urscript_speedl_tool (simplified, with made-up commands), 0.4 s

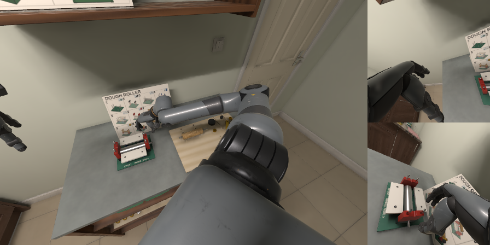R -207 531 442, -8 100 3, -97 -9 23, 55, tips 16 11 123, 27 82 125, 6 82 124, -13 40 67. L -476 280 210, 0 100 0, 80 0 -61, 96, tips 17 13 122, 29 -106 123, 6 -107 125, -18 -107 121. Base. Head -53 47. Camera 710, 0 73 68, 100 0 0

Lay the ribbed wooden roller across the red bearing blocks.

right: speedl(in_tool([-0.126, -0.213, 0.014, -0.09, -0.10, 0.82]), a=5)
right: rq_move(108)
right: set_thumb([0.000, 0.000, 0.000])
right: set_index([0.000, 0.000, 0.000])
right: set_middle([0.000, 0.000, 0.000])
right: set_ring([0.000, 0.000, 0.000])
left: speedl(in_tool([0.000, 0.000, 0.000, 0.00, 0.00, 0.00]), a=5)
left: rq_move(0)
left: set_thumb([0.000, 0.000, 0.000])
left: set_index([0.000, 0.000, 0.000])
left: set_middle([0.000, 0.000, 0.000])
left: set_ring([0.000, 0.000, 0.000])
set_base([0.000, 0.000, 0.000])
set_head([0.00, 0.00])
